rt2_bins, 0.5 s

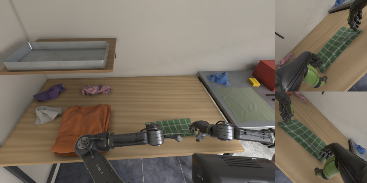R 406 -139 56, 5 1 -100, 98 20 6, 44, tips 15 18 124, 21 76 125, 4 77 125, -13 76 122, -28 78 109. L 402 87 54, 6 -1 -100, -98 18 -6, 43, tips 15 -18 124, 21 -76 125, 4 -77 125, -12 -76 122, -27 -79 110. Base. Camera -47 225 777, 76 -6 -65, -6 -100 1

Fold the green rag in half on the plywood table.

0 203 121 132 126 133 119 183 128 137 128 128 122 128 128 123 128 128 125 128 128 124 128 196 136 133 129 133 147 185 129 119 127 128 134 127 128 133 128 128 131 128 128 131 128 128 128 128
